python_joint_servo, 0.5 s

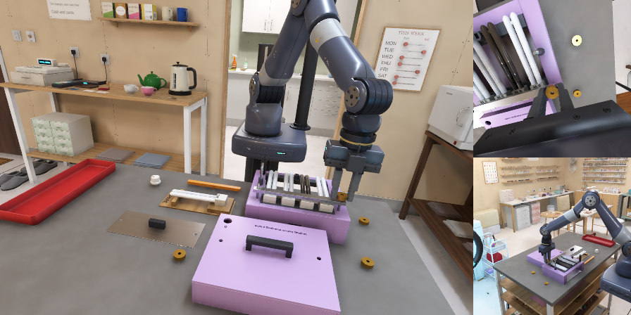R joints -27 48 74 0 59 -152, 521 237 987, 0 -1 -100, 1 100 -1, 25. Torso joints 591. Base. Camera 1094 84 1290, -91 -16 -39, -20 98 6
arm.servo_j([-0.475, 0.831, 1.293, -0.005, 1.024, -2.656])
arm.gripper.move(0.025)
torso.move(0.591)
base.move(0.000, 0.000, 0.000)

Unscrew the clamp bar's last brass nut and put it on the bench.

arm.servo_j([-0.474, 0.819, 1.288, -0.006, 1.039, -2.654])
arm.gripper.move(0.019)
